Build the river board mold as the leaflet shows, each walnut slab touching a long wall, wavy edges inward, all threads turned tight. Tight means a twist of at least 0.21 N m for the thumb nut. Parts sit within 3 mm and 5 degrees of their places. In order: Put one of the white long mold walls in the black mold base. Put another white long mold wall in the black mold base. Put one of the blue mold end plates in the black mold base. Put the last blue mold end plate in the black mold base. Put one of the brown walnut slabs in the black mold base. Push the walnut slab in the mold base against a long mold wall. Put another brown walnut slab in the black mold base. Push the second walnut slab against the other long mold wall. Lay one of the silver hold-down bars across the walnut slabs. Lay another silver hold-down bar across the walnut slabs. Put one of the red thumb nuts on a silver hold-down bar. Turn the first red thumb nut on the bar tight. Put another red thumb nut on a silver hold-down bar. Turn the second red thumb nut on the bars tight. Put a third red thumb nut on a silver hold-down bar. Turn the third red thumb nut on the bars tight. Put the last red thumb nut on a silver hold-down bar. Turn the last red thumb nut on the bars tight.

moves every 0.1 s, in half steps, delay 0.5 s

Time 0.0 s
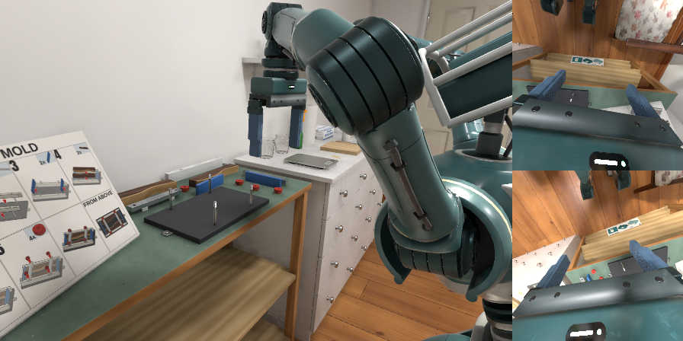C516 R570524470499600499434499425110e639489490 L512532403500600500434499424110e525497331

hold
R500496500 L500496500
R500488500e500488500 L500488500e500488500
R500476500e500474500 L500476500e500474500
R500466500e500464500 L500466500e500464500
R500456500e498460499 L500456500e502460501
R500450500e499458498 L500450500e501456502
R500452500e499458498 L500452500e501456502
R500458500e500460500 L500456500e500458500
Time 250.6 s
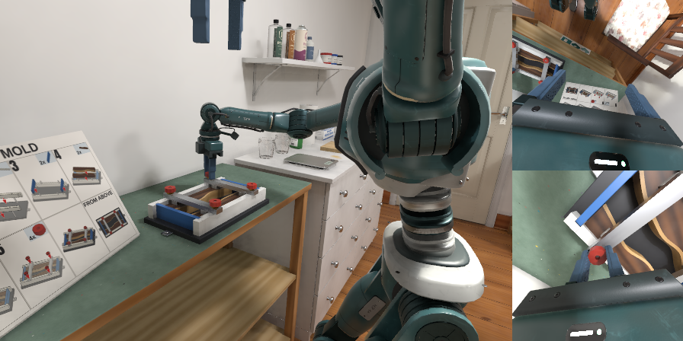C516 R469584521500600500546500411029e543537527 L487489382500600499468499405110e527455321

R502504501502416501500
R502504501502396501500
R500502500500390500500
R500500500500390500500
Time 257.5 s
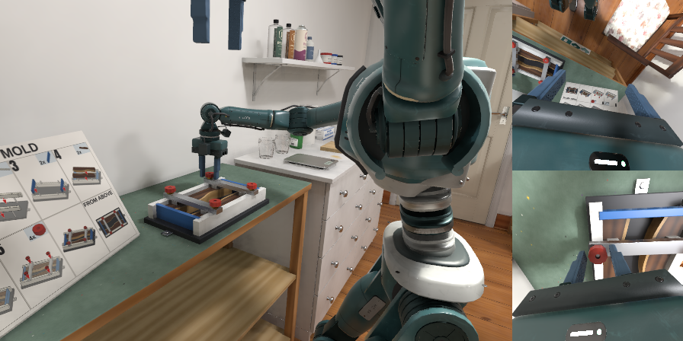C516 R468584521500600500598500480042e543534528 L487489382500600499468499405110e527454321

R500500500500390500500
R500500500500388500500
R500500500502388501500
R500500500502390501500
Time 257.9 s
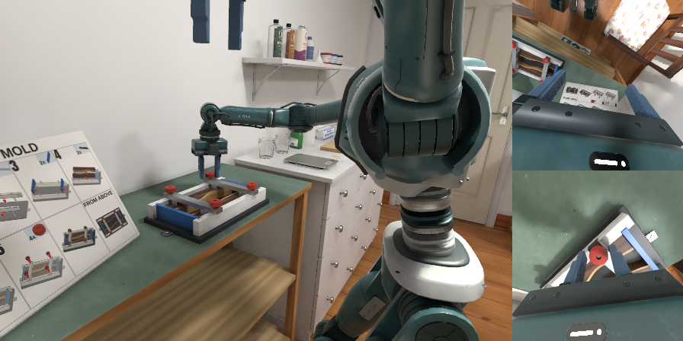C516 R468584521500600500580501560042e543532529 L487489382500600499468499405110e527454321

R500500500500390500500
R500500500500390500500
R502500501502390501500
R502500501500388500500
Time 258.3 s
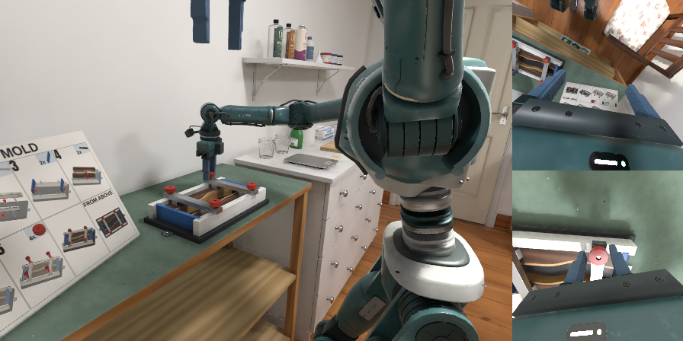C516 R468584521500600500518500598042e543530530 L487489382500600499468499405110e527454321

R500500500501388498500
R498500499502390501500
R498498499500390500500
R501500502500390500500
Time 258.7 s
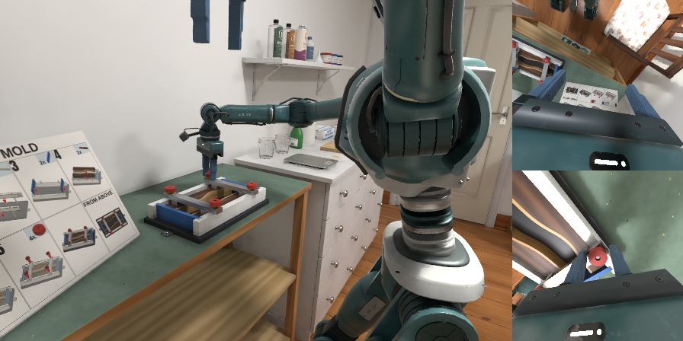C516 R468584521499600500431500572042e543528530 L487489382500600499468499405110e527454321

R500500500500390500500
R500500500502388501500
R500500500502388501500
R500500500500398500481
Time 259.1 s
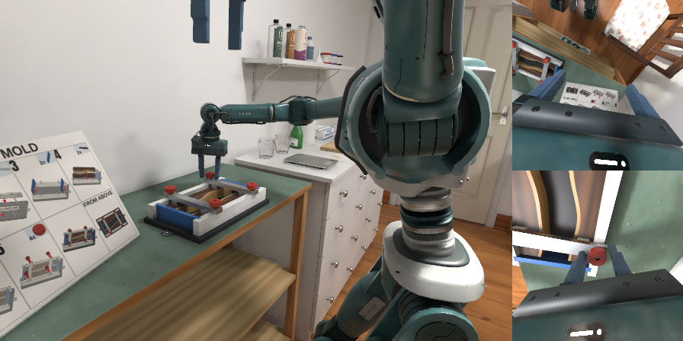C516 R468584521499600500400499507042e543527531 L487489382500600499468499405110e527454321

R500500500500440500500
R500500500500490500500
R500500500501544498500
R501500498500586500500
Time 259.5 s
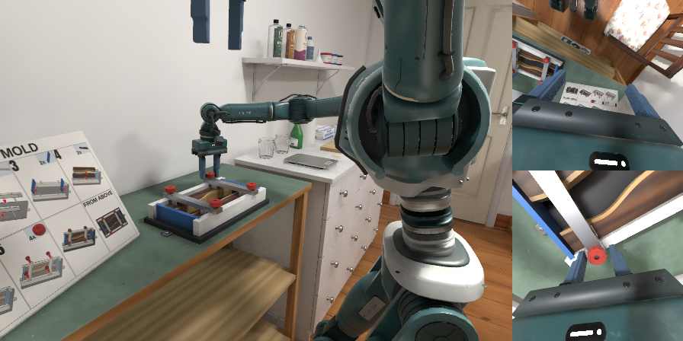C516 R468584521499600500429499430042e543526531 L487489382500600499468499405110e527454321

R499500498500604500500
R499500498498610499500
R499500498498612501490e501514498
R499500498499612502500
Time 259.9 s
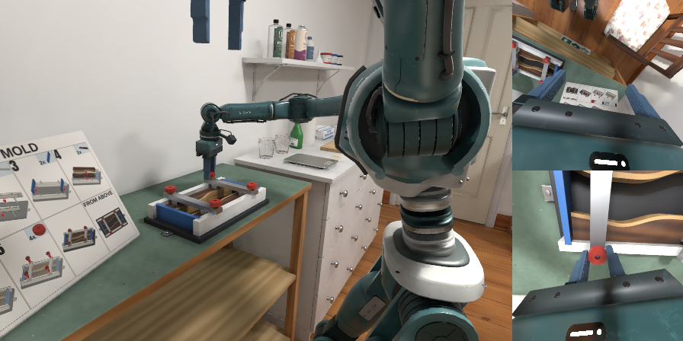C516 R468584521500600500463499407029e542525531 L487489382500600499468499405110e527454321

R499500498500610500500
R499500498499610502500
R499500498499612502500
R499498498499610502500
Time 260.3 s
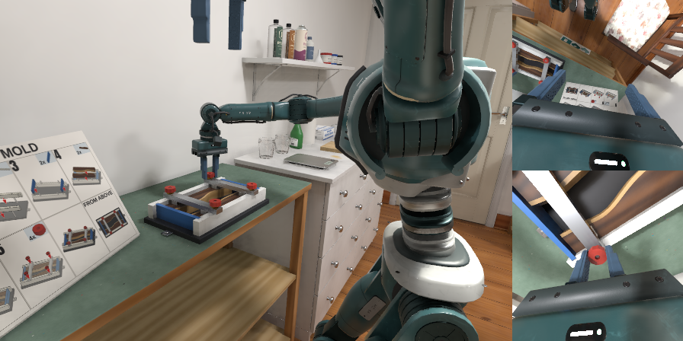C516 R469584521500600500412500452029e542526531 L487489382500600499468499405110e526454321

R497498497499610502500
R497498497499612502500
R497498497499612502500
R496498499499610502500
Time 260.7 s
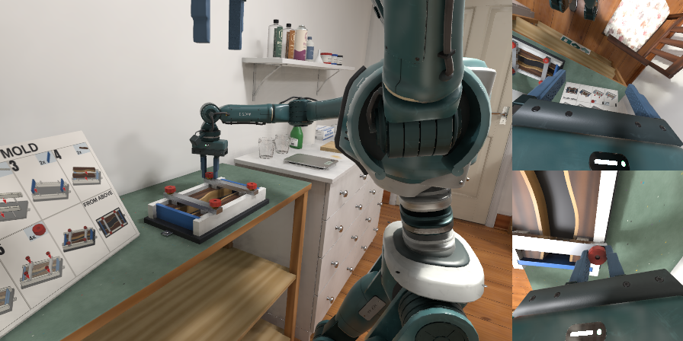C516 R469584521500600500406500534029e543528530 L487489382500600499468499405110e527455321

R496498499499610502500
R496498499499610502500
R496498499499612502500
R496498499499612502500
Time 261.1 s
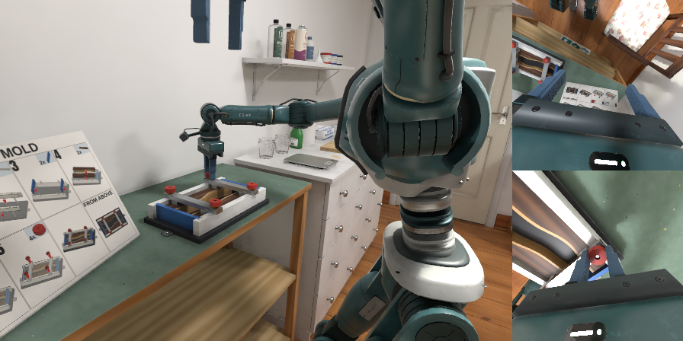C516 R469584521500600500463500593029e543529530 L487489382500600499468499405110e527455321

R496498499499610502500
R496498499499610502500
R496498499499612502500
R496498499499612502500
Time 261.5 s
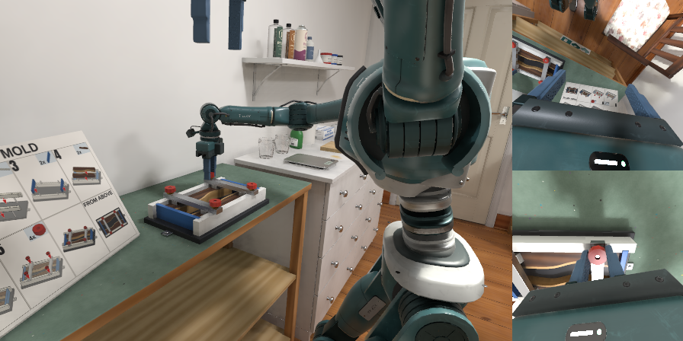C516 R469584521501600500545500590029e543531529 L487489382500600499468499405110e527455321

R498498499499612502500
R498498499499610502500
R498498499499610502500
R498498499499604502500
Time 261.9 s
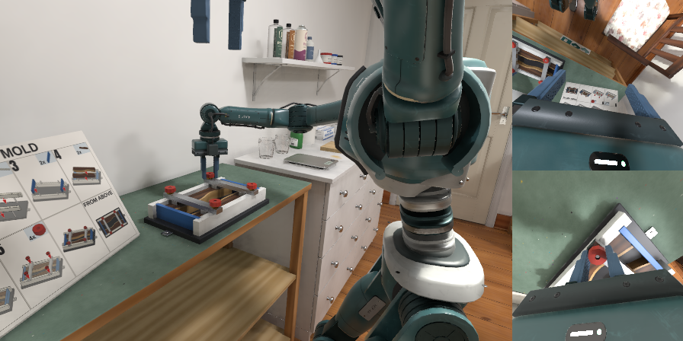C516 R469584521501600500597499526029e543533528 L487489382500600499468499405110e527455321

R498498499501564502500
R498496499502522501500
hold
hold
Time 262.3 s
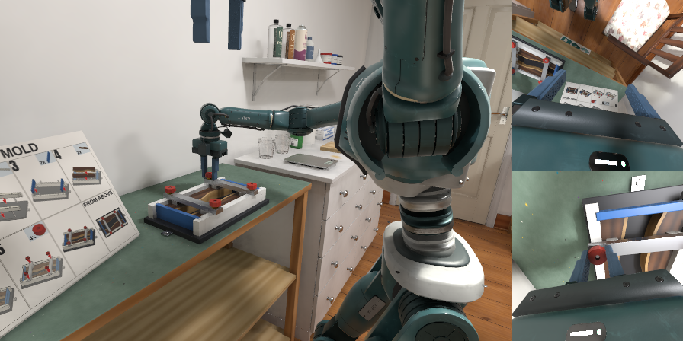C516 R469584521500600500577499436029e543536527 L487489382500600499468499405110e527455321

R498496499500496500513
R498498499502486501500
R498498499502450501500
R498498499500412500500
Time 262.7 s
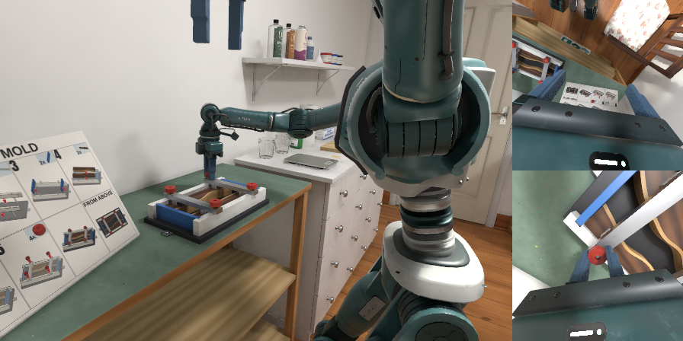C516 R469584521500600500546500411029e543536527 L487489382500600499468499405110e527455321

R498500499502394501500
R498500499502388501500
R502500501500386500500
R502500501500388500500
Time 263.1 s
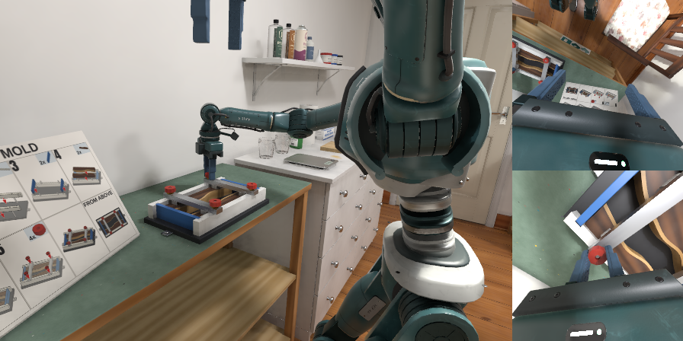C516 R469584521500600500554500416029e543536527 L487489382500600499468499405110e527455321

R500500500502388501500
R500500500502388501500
R502502501500388500500
R500500500500386500500
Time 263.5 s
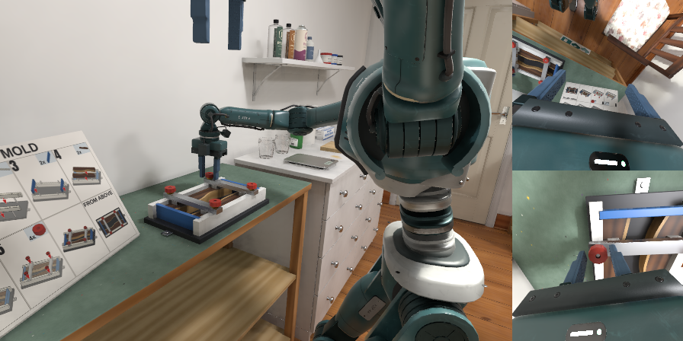C516 R468584521500600500598500480042e543533528 L487489382500600499468499405110e527455321

R499500502502388501500
R500500500502388501500
R500500500501388498500
R500500500501388498500
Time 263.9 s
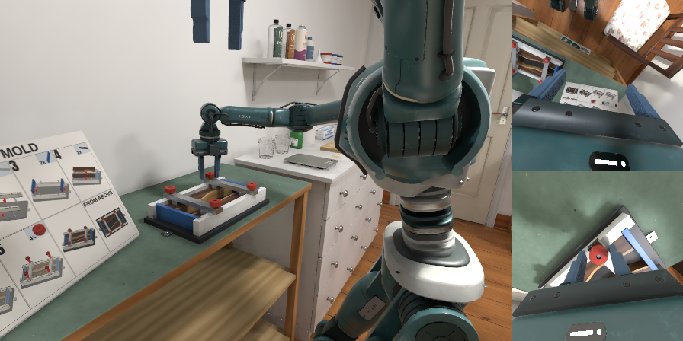C516 R468584521499600500579500561042e543531529 L487489382500600499468499405110e527455321

R500500500500388500500
R500500500500388500500
R500500500500388500500
R500500500500386500500
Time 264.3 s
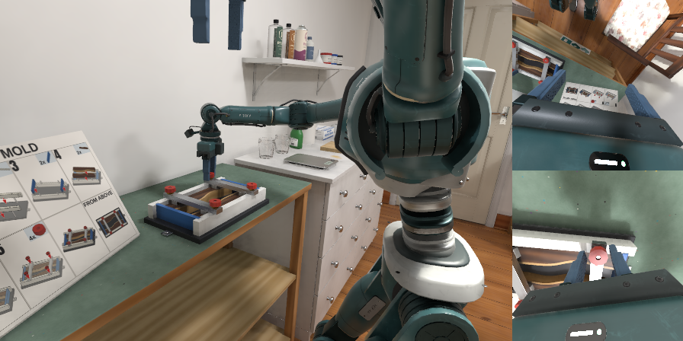C516 R468584521499600500516500599042e543530530 L487489382500600499468499405110e527455321

R499500502500386500500
R500500500500388500500
R500500500500388500500
R500500500502396501477
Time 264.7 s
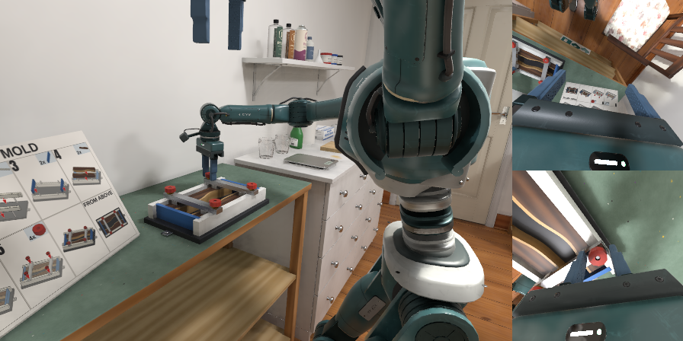C516 R468584521500600500436500577042e542528530 L487489382500600499468499405110e527455321

R500500500500440500500
R502500501500492500500
R498500499500544500500
R498500499500584500500
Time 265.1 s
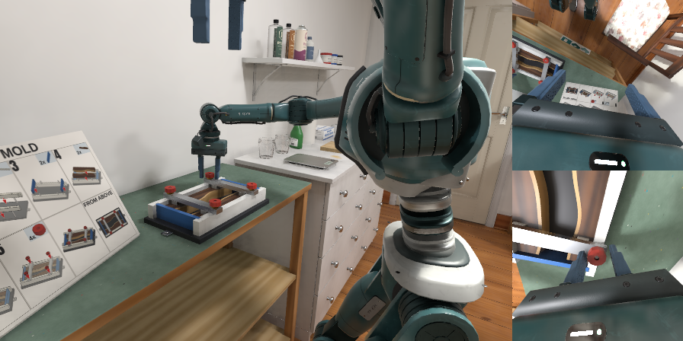C516 R468584521500600500400500491042e542526530 L487489382500600499468499405110e527455321

R498500499499606502500e501514498
R498500499499612502500
R498498499499612502500
R498498499499612502500
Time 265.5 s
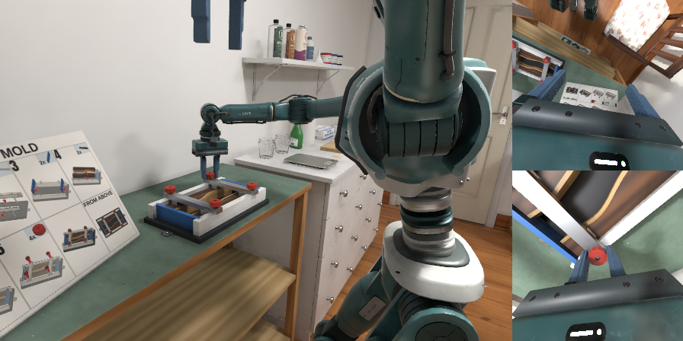C516 R469584521500600500409500458031e543526531 L487489382500600499468499405110e527455321

R498498499499610502500
R498498499499610502500
R498498499499612502500
R498498499499612502500
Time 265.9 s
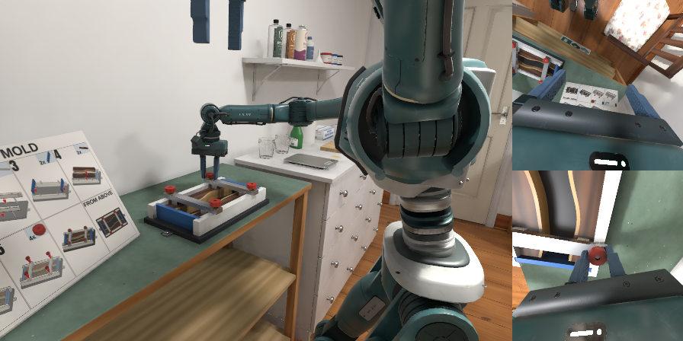C516 R469584521500600500404500529031e543528530 L487489382500600499468499405110e527455321

R498498499499612502500
R499498498499612502500
R499498498499612502500
R499498498499612502500
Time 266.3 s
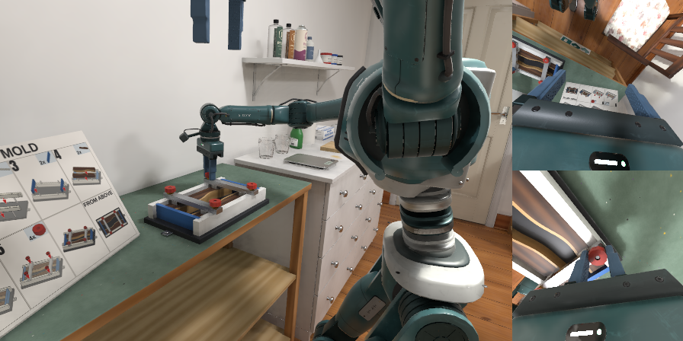C516 R469584521500600500468500595031e543530530 L487489382500600499468499405110e527455321

R499498498498610501500
R499498498498602501500
R499498498499564502500
R499498498499522502500
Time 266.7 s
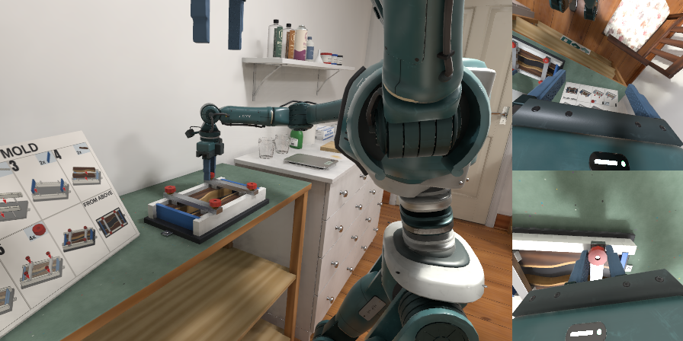C516 R469584521500600500541500591031e543531529 L487489382500600499468499405110e527455321

hold
hold
R497498497499516502500
R497498497499532502500
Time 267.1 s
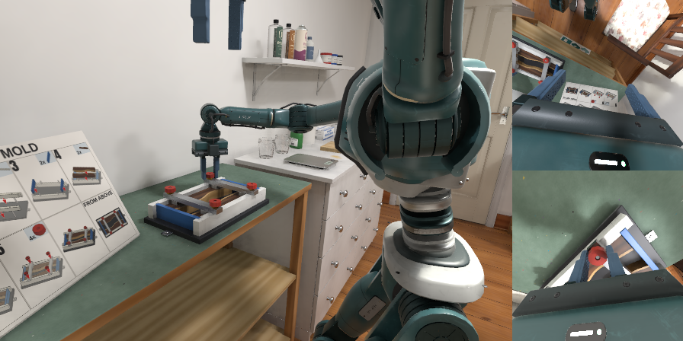C516 R469585521500600500595500532031e543533529 L487489382500600499468499405110e527455321

R497498497499536502500
R497498497499536502500
R497498497499536502500
R497498497499534502500
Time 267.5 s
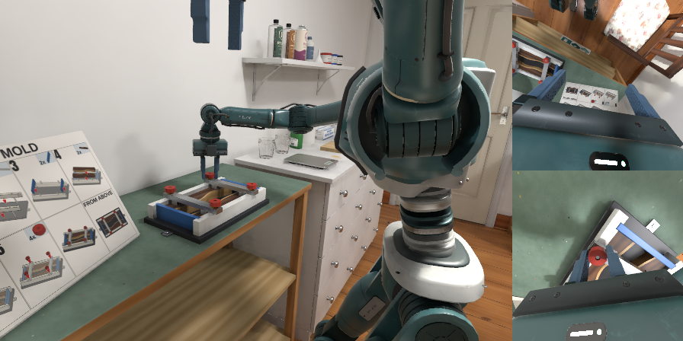C516 R469585521500600500598500520031e543533529 L487489382500600499468499405110e527455321

R497498497499520502500
R497498497499506502500
hold
hold
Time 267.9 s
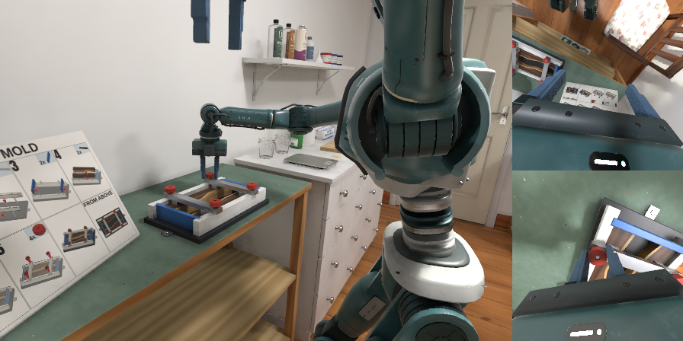C516 R469585521500600500600500496031e543534528 L487489382500600499468499405110e527455321

R499498498499522502500
R499498498499544502500
R499498498499550502500
R499498498499548502500
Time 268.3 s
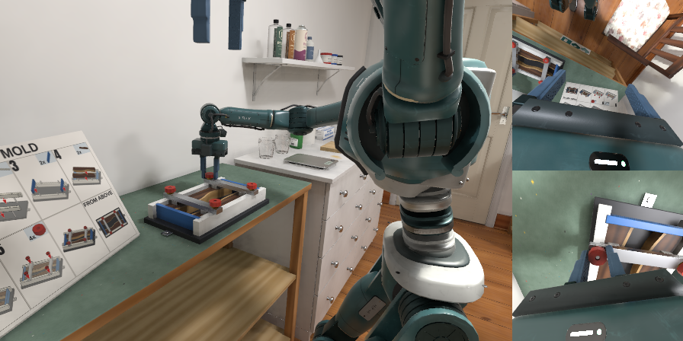C516 R469585521500600500598500480031e543534528 L487489382500600499468499405110e527455321

R499498498499530502500
hold
R499498498499502502500
hold
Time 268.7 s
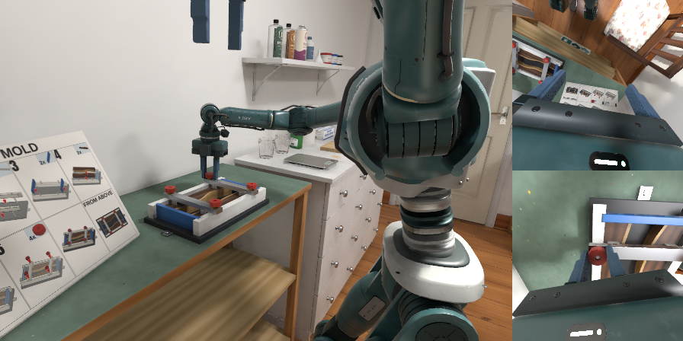C516 R469585521500600500593500464031e543535528 L487489382500600499468499405110e527455321

hold
R499498498499506502500
R499498498499512502500
hold
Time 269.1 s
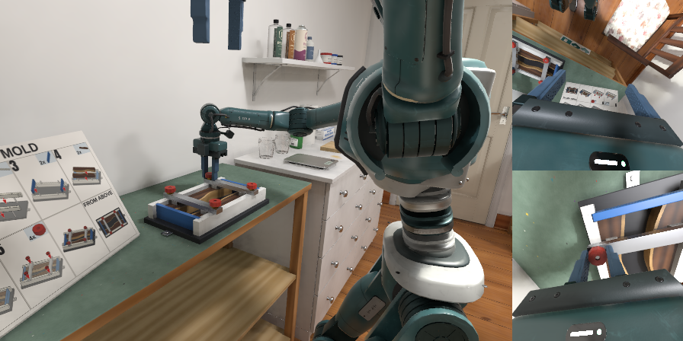C516 R469585521500600500583500444031e543535528 L487489382500600499468499405110e527455321

R498498499
hold
hold
R498498499500512500500
R498498499500522500500
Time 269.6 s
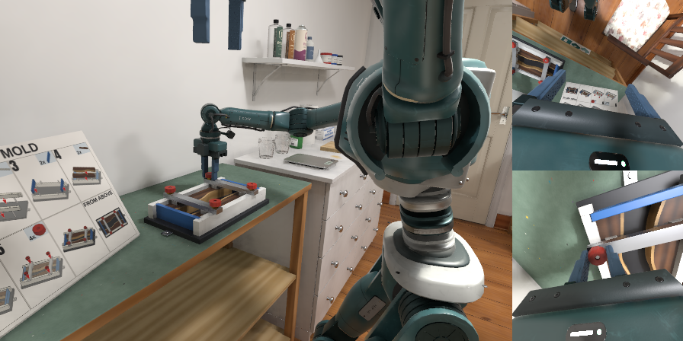C516 R469585521500600500580500440031e543535528 L487489382500600499468499405110e527455321

R498498499500518500500
hold
hold
R500498500499516502500
R500498500499530502500
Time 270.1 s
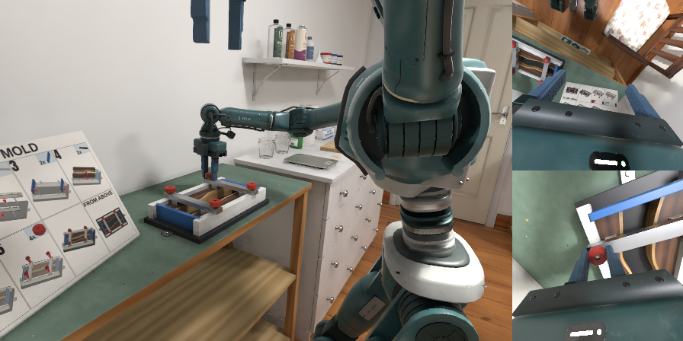C516 R469585521500600500575500434031e543536528 L487489382500600499468499405110e527455321

R500498500500522500500
R500498500
hold
hold
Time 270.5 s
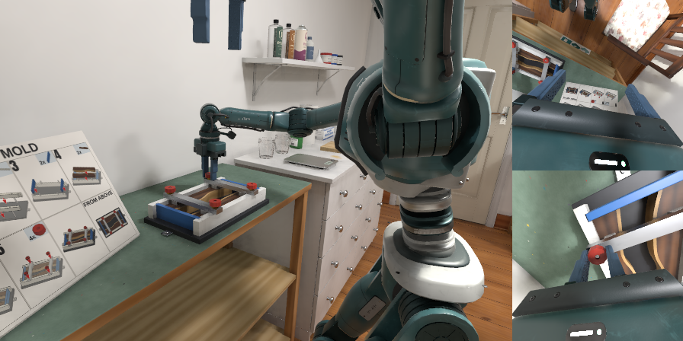C516 R469585521500600500572500430030e543536527 L487489382500600499468499405110e527455321

hold
hold
R500496500
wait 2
R500496500500496500513
R500496500500488500500
R502498501500454500500
R502502501502422501500
R500502500502404501500
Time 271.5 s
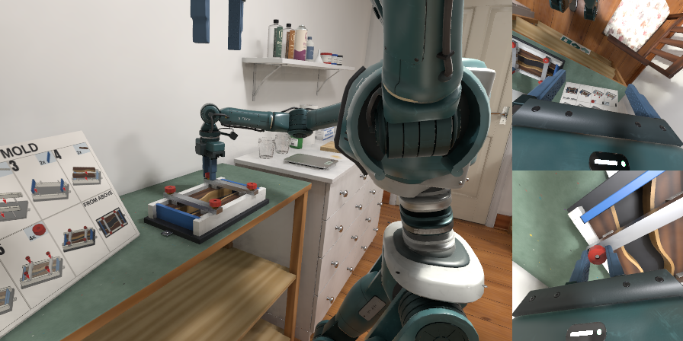C516 R468584521500600500562500422029e543536527 L487489382500600499468499405110e527455321

R500500500501406498477
R499500502501444498500
R500500500500488500500
R499500502499516502500
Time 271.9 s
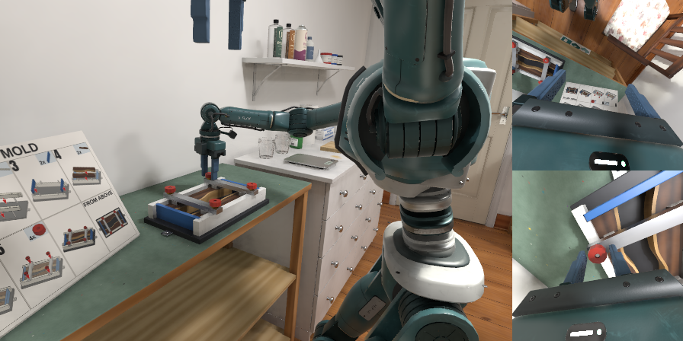C516 R469584521500600499574500433042e543535528 L487489382500600499468499405110e527455321

R498500501499528502500
R498500501499536502500
R498500501500542500500
R498500499500544500500
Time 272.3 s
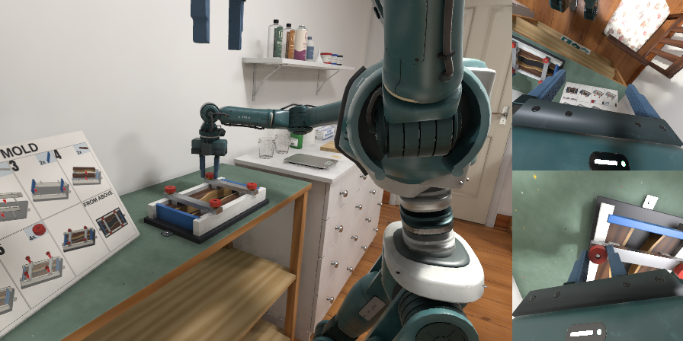C516 R469584521500600500599500487029e543534528 L487489382500600499468499405110e527455321

R498500499500542500500
R498500499500528500500
hold
hold
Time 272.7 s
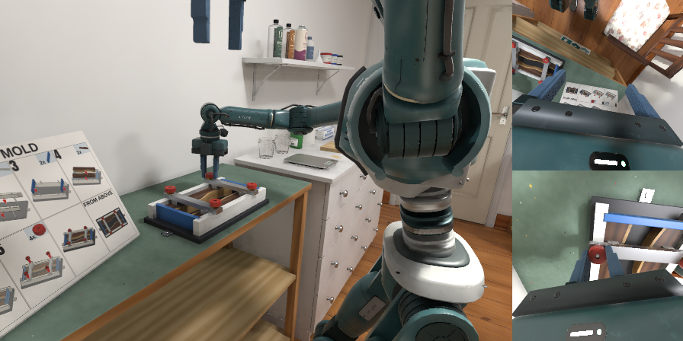C516 R469584521500600500594500467029e543534528 L487489382500600499468499405110e527455321

R498500499499506502513
hold
hold
hold
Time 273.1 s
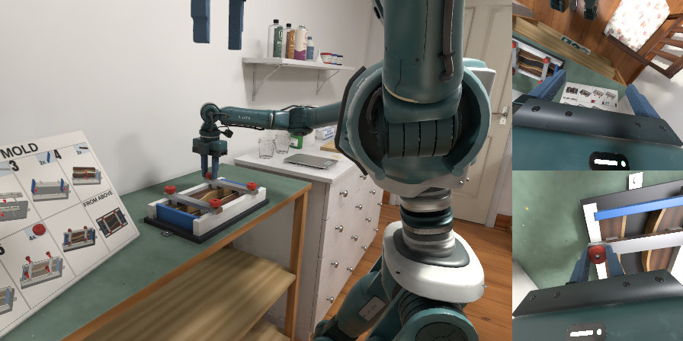C516 R469584521500600500586500448029e543535528 L487489382500600499468499405110e527455321

hold
hold
hold
hold
